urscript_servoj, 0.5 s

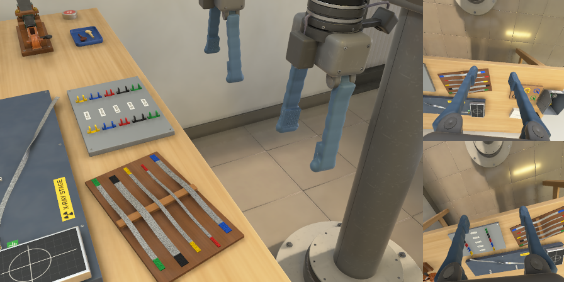R joints 82 38 -82 112 124 -116 125, 473 -136 155, 0 0 -100, 22 97 0, 124. L joints 81 40 -75 102 123 -122 91, 545 187 188, 8 0 -100, 19 98 1, 79. Camera 888 508 520, -41 -69 -59, -86 52 0
servoj([1.4385, 0.6677, -1.4399, 1.9493, 2.1694, -2.0308, 2.1748]) # right
rq_move(0) # right
servoj([1.4133, 0.7064, -1.3021, 1.7777, 2.1539, -2.1253, 1.5802]) # left
rq_move(93) # left

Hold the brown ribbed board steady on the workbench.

servoj([1.2351, 0.4819, -1.2842, 1.6796, 1.5338, -1.8943, 1.6725]) # left
rq_move(193) # left
